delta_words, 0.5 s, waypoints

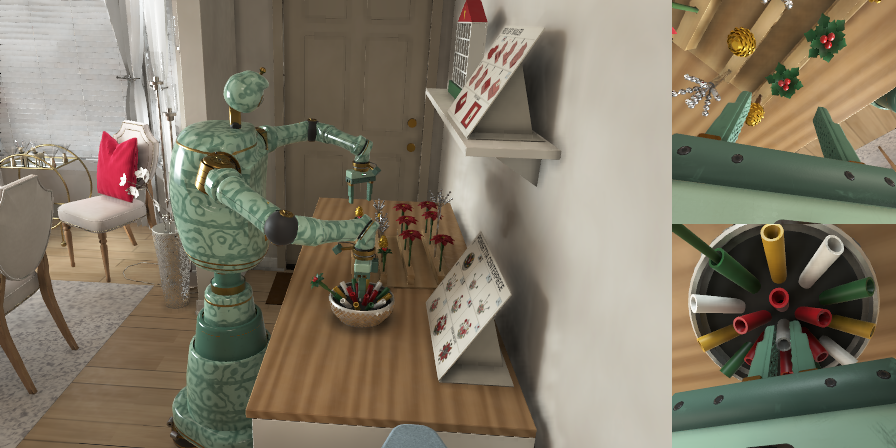R 97 787 1503, 0 100 0, 12 0 99, 15. L 110 664 2063, 1 100 0, -88 1 -48, 71. Base. Camera 1691, 1 35 94, 100 -2 0

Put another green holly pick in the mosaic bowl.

R left 2 down 2 tipaway 0 close 15 L right 1 down 77 near 2 tipaway 0
